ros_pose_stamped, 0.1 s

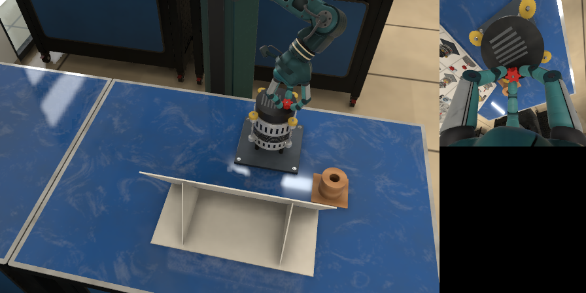R 55 557 212, 0 0 -100, -97 26 0, 26, tips 0 -21 151, 19 11 151, -17 10 151. Base. Camera 614 1116 981, -33 -53 -78, -84 54 -1
pose: {position: {x: 0.0555, y: 0.5573, z: 0.2121}, orientation: {x: -0.607, y: 0.794, z: -0.001, w: 0.000}}
gripper: {position: 0.0256}
thumb: {thumb_x: 0.0000, thumb_y: -0.0213, thumb_z: 0.1513}
index: {index_x: 0.0192, index_y: 0.0111, index_z: 0.1515}
middle: {middle_x: -0.0173, middle_y: 0.0100, middle_z: 0.1512}
base: {forward: 0.0000, left: 0.0000, turn_left: 0.000}

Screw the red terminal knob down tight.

pose: {position: {x: 0.0553, y: 0.5575, z: 0.2117}, orientation: {x: -0.665, y: 0.747, z: -0.002, w: 0.000}}
thumb: {thumb_x: 0.0000, thumb_y: -0.0215, thumb_z: 0.1512}
index: {index_x: 0.0194, index_y: 0.0106, index_z: 0.1511}
middle: {middle_x: -0.0178, middle_y: 0.0097, middle_z: 0.1508}
